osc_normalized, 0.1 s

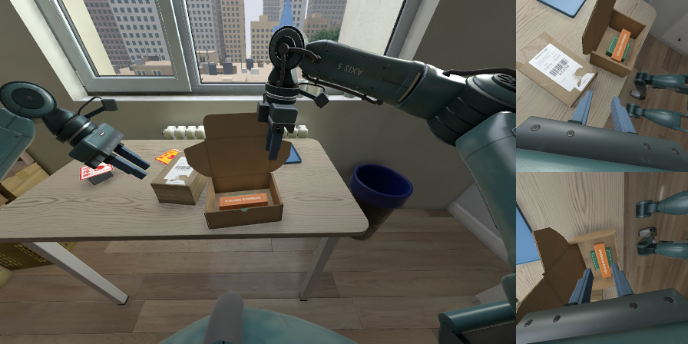R 482 -99 225, 1 11 -99, -100 0 -1, 34. L 506 232 183, 6 -57 -82, -98 -18 5, 34. Base. Head -8 38. Camera 115 -12 448, 78 -11 -61, -14 -99 0

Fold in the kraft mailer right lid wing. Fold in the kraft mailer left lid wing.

[0.075, -0.080, 0.037, 0.046, -0.002, 0.001, 0.39, 0.109, -0.095, 0.026, -0.024, -0.015, -0.071, 0.38, 0.000, 0.000, 0.000, 0.000, 0.000]
